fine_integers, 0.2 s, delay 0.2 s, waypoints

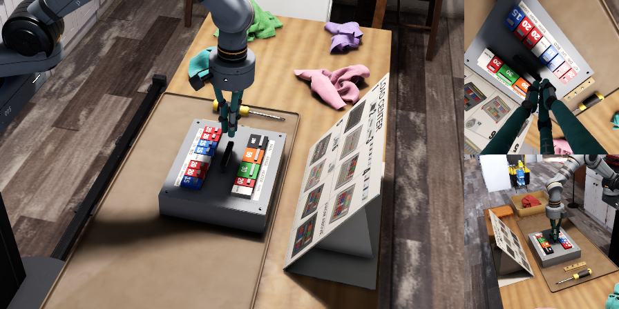R 610 148 974, 0 1 -100, -100 5 0, 10. Base. Camera 836 -934 1837, -15 75 -65, 97 22 3
61013,14752,97433,-21649,22680,27,954,0,0,0

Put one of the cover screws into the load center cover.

68429,2534,97274,-24294,19922,-21,649,1,70,1
